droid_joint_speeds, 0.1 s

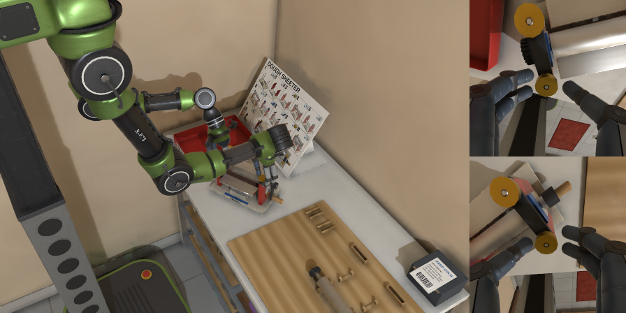R joints 4 12 77 39 -90 90, 544 -184 150, -1 -1 -100, -7 -100 1, 34, tips 0 -27 145, 12 25 146, -12 24 146. L joints -25 6 86 34 -72 117, 469 -24 150, 0 2 -100, 12 -99 -2, 35, tips 0 27 145, 12 -25 146, -12 -25 147. Torso joints 830. Base. Camera -94 -995 1223, 39 61 -69, 84 -55 0

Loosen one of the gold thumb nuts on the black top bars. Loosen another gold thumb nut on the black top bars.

[-0.17, -0.31, 0.39, -0.73, 1.19, 2.05, 0.70, 0.000, 0.000, 0.000, 0.000, 0.000, 0.000, 0.000, 0.000, 0.000, 0.01, 0.38, -0.49, 0.00, -1.23, -1.70, 0.71, 0.000, 0.000, 0.000, 0.000, 0.000, 0.000, 0.000, 0.000, 0.000, 0.000, 0.000, 0.000, 0.00]
